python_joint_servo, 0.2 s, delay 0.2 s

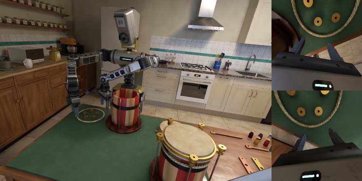R joints 84 31 -101 68 90 -75 -102, 548 -203 65, 0 0 -100, 65 76 1, 77. L joints 97 -3 -118 86 100 -62 45, 388 -66 65, 1 0 -100, -65 -76 0, 77. Torso joints 476. Base. Camera 1272 341 572, -91 -19 -36, -23 97 8
right.servo_j([1.462, 0.534, -1.757, 1.179, 1.578, -1.307, -1.781])
right.gripper.move(0.077)
left.servo_j([1.690, -0.059, -2.067, 1.499, 1.739, -1.083, 0.785])
left.gripper.move(0.077)
torso.move(0.476)
base.move(0.000, 0.000, 0.000)

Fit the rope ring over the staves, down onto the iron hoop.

right.servo_j([1.395, 0.508, -1.762, 1.132, 1.548, -1.253, -1.799])
left.servo_j([1.611, -0.085, -2.105, 1.436, 1.691, -1.047, 0.776])
